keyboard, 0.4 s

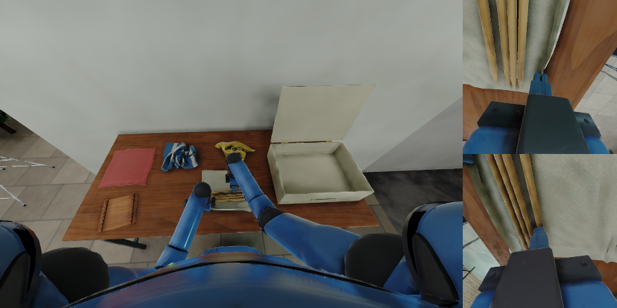R 16 832 364, 1 97 -26, -5 26 96, 0. L -124 837 262, 0 100 0, 5 0 -100, 2. Base. Camera 858, 0 80 60, 100 0 0

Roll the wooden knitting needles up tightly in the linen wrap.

R> a1 f1 w9 L> z2
